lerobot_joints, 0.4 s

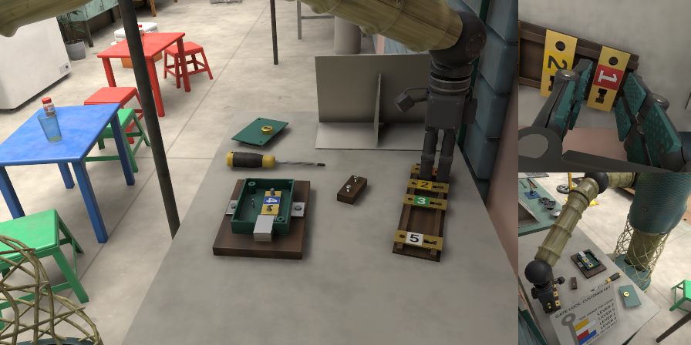R joints 104 -8 14 41 -13 -64 46, 1002 -9 831, -1 1 -100, 48 88 0, 38. Torso joints 612. Camera 638 -699 1276, 4 85 -52, 99 -10 -8
{"j1.pos": 103.6, "j2.pos": -8.4, "j3.pos": 14.3, "j4.pos": 41.1, "j5.pos": -12.8, "j6.pos": -63.7, "j7.pos": 46.3, "grip.pos": 34, "t1.pos": 612.1}

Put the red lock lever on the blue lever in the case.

{"j1.pos": 103.6, "j2.pos": -8.4, "j3.pos": 14.3, "j4.pos": 41.0, "j5.pos": -12.8, "j6.pos": -63.8, "j7.pos": 46.2, "grip.pos": 17, "t1.pos": 612.0}
